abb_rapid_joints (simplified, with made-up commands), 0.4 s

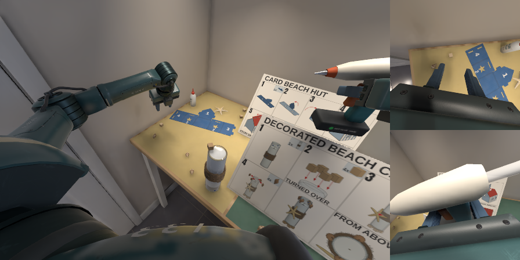R joints 61 43 -40 125 38 -81 -136, 538 -155 392, 87 24 -42, 26 -97 0, 55. L joints 66 53 -66 84 -132 89 83, 570 422 161, 27 37 -89, 83 -56 2, 46. Torso joints 474. Base. Camera 104 36 567, 65 32 -69, 44 -90 0
T_ROB_R: MoveAbsJ [61.1,43.5,-40.4,125.5,37.8,-80.6,-135.6], v10, fine, tool0;
T_ROB_R: g_MoveTo 55.1;
T_ROB_L: MoveAbsJ [66.2,52.8,-65.9,83.5,-131.6,88.7,83.4], v10, fine, tool0;
T_ROB_L: g_MoveTo 46.4;
Set_torso [473.9];
Set_base [0.0,0.0,0.0];

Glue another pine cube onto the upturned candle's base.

T_ROB_R: MoveAbsJ [61.1,43.5,-40.3,125.5,37.9,-80.7,-135.6], v10, fine, tool0;
T_ROB_R: g_MoveTo 52.6;
T_ROB_L: MoveAbsJ [64.1,41.2,-66.3,53.9,-134.8,83.2,91.2], v300, fine, tool0;
Set_base [-0.1,0.1,0.0];
